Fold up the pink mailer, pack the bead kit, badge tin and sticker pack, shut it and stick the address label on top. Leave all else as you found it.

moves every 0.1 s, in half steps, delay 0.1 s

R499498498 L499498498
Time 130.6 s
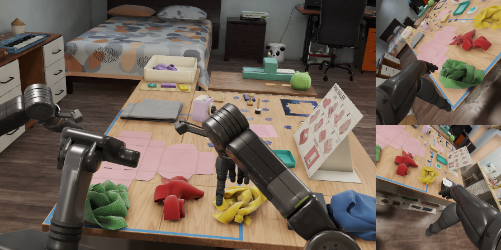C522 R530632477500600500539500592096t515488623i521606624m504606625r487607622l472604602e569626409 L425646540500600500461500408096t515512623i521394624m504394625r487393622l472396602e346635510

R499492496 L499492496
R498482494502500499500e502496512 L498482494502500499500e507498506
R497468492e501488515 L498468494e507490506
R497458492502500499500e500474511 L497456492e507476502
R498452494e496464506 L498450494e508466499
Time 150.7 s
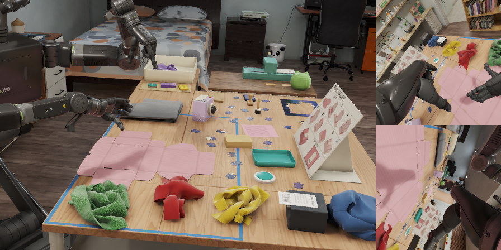C522 R451655632586551500500501600096t515464606i521629607m504630608r487631605l470623586e354626555 L463603654500600500415500553072t515512623i516395624m506457575r490460566l478461560e442612720

R452550521506510554500e520492516
R454540517505508548500e515494512
R459530513504506540500
R465522510501506530500
R473514509500504522500
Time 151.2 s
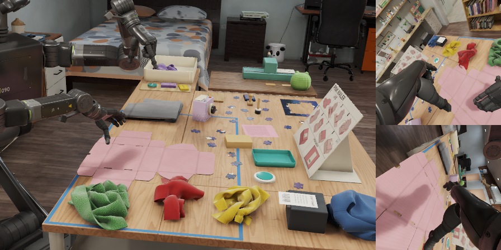C522 R439670636553585497510497599096t515464606i521629607m504630608r487631605l470623586e359624559 L463603654500600500415500553072t515512623i516395624m506457575r490460566l478461560e442612720

R481508506500502516500
R490502501
hold
hold
hold
hold
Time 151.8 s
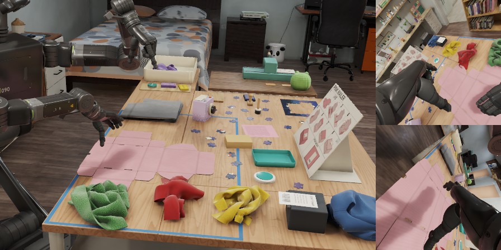C522 R435673638542591496512499599096t515464606i521629607m504630608r487631605l470623586e360623560 L463603654500600500415500553072t515512623i516395624m506457575r490460566l478461560e442612720

hold
R496496498
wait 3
L498498500
L504508502502506502500
L513528505505514506500e497510523
L523552509507524509500e494516537
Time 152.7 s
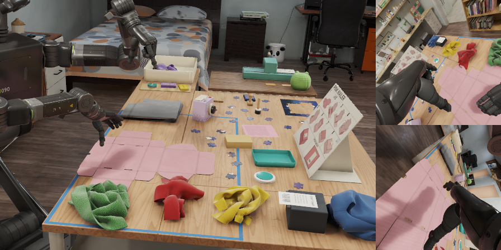C522 R434673637542591496512499599096t515464606i521629607m504630608r487631605l470623586e360623560 L464604654499600501416499554072t515512623i516395624m506457575r490460566l478461560e442612720

L532572517507532511500e490522551
L539592526506538513500e485526562
L544606537502540514500e478526575
L548616551496538515500e471526584
L554620566489534511500e465520586
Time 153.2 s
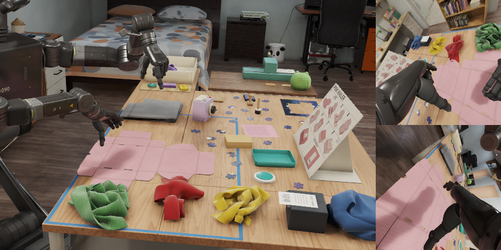C522 R434673638542591496512499599096t515464606i521629607m504630608r487631605l470623586e360623560 L473625660490599508436488576072t515512623i516395624m506457575r490460566l478461560e439618734

L555618580483526506500e459514587
L557614596480516498500e454508588
L559606612481506492500e451502582
L558592622484498486500e450496574
L552576623490494481500e451492564
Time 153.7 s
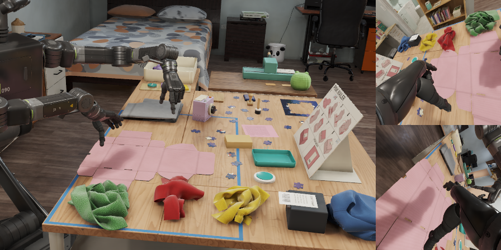C522 R434673638542591496512499599096t515464606i521629607m504630608r487631605l470623586e360623559 L488655682487599497453497588072t515512623i516394624m506457575r490460566l478461560e428621756

L543562616496490480500e457490551
L534544601500488482500e468488538
L523530578500490486500e477490527
L513514547501494490500
L504504518
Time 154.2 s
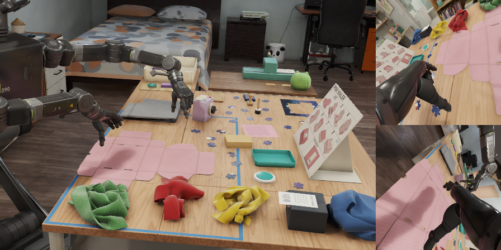C522 R434673638542591496512499599096t515464606i521629607m504630608r487631605l470623586e360623559 L499671710503600492447508584072t515512623i516394624m506457575r490460566l478461560e418618769

hold
L496496498
hold
hold
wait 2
L496494498
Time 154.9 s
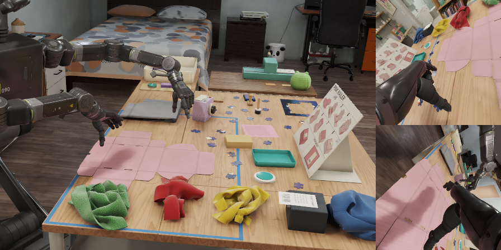C522 R434673638542591496512499599096t515464606i521629607m504630608r487631605l470623586e360623559 L500672712505600492446509584072t515512623i516394624m506457575r490460566l478461560e417618769

hold
L496494498
hold
hold
R506542503501500488500 L507508475t500496501i500504501
R513584507500500478500 L516518448t500490501i500509501
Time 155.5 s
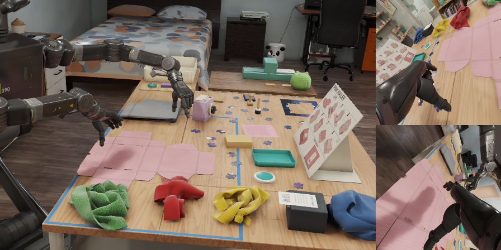C522 R435673638543590496512499599096t515464606i521629607m504630608r487631605l470623586e360623559 L500671712505600493446509584072t515512623i516395624m506457575r490460566l478461560e417618770

R513604507498500478500e494562515 L523526433t500489501i500511501
R511588505498500482500e496552517 L521522439t500488500i500513497
R507576505499500488500e496548517 L512512462t500490496i500513490
R502562504499500492500e496542517 L500502486t500488488i500514483
R498546502e496530515 Lt500488483i500511486
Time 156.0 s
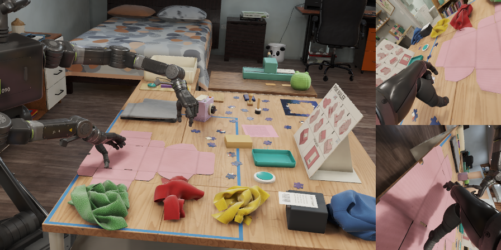C522 R439696639556583495512498599096t515464606i521629607m504630608r487631605l470623586e358637563 L505677699504600493446509584044t515495623i516416619m506457575r490460566l478461560e424623761

R496538500e497522510 Lt500491486i500503492
R496526498i501500501e499512506 Li500503498
Ri504499502e501510506 Lt500498499
R500520496500500502500t506501502i504498503 L502500500t500492499i501508498m500500497r500500497l500500498
Ri505497503 Lt500497499i500503499m500500499r500500499l501500500
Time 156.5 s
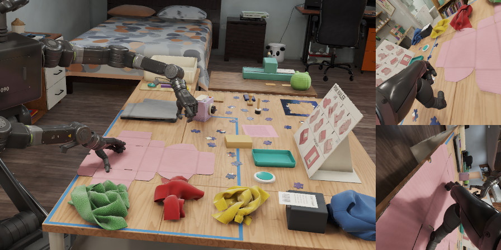C522 R439700640558582495512498599096t511463605i517632605m504630608r487631605l470623586e357641564 L504677699505600492446509584028t516483607i516424608m506457575r490460566l478461560e424623761

R498520502t507501503i506496504 L504502502t501500499i500499500
R495520527t508501503 L518518514m500500502r500500501
R492520557t509501503i507495504 L531540527r500500501l500500501
R489520578t510502503i508495504 L537552524t500501500
R486520576i508494504 L536556512
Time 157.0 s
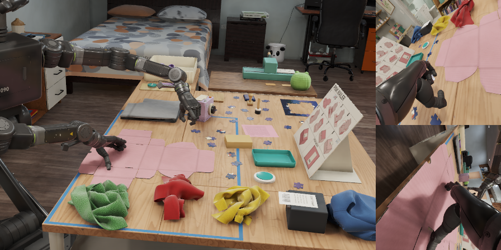C522 R438700646558581495512498599096t509463605i516632605m503630608r487631605l470623586e359643567 L509683703505600492446509584026t516482606i516425607m506457575r490460566l479461560e425625758

R487520544t512502503i509494505 L530554497
R489520511t513502503i510494505 L523550487502500500500
R492520497t514502503i510493506 L511532489
R492520497t515502503i511492506
Rt516503503i511492506
